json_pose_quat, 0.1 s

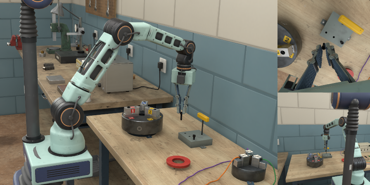R 569 91 153, 0 0 -100, 72 -70 0, 12. Base. Camera -259 -1382 690, 37 89 -27, 93 -38 3
{"arm": {"position": [0.569, 0.091, 0.153], "rotation": [0.000, 0.921, 0.390, 0.002], "gripper": 0.012}, "base": [0.000, 0.000, 0.000]}

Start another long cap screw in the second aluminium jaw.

{"arm": {"position": [0.554, 0.108, 0.163], "rotation": [0.000, 0.825, 0.566, -0.002], "gripper": 0.000}}
